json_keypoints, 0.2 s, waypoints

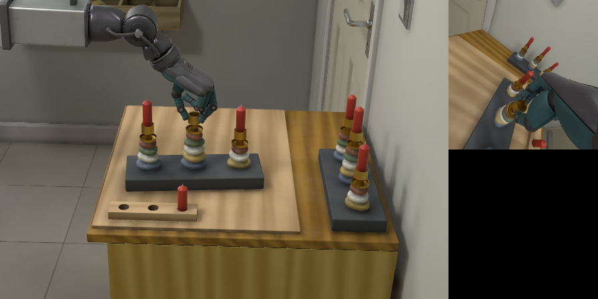R 763 -51 968, -1 6 -100, 98 -18 -2, 19, tips 14 29 122, 24 63 123, 6 63 123, -8 29 64, -17 31 56. Base. Camera 639 -1483 1667, 12 87 -48, 99 -12 3
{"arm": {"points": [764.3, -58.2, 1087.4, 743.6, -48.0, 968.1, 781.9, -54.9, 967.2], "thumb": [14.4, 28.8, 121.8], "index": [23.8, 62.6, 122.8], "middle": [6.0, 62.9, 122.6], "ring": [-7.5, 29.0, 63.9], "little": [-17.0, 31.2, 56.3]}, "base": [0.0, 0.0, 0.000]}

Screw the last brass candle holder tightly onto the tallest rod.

{"arm": {"points": [760.5, -55.6, 1087.6, 753.2, -43.6, 967.8, 772.1, -58.2, 967.6], "thumb": [18.0, 49.2, 114.8], "index": [21.8, 52.0, 119.9], "middle": [5.7, 53.6, 118.8], "ring": [-7.7, 29.1, 62.7], "little": [-16.6, 31.2, 57.0]}, "base": [-0.1, 0.0, 0.000]}
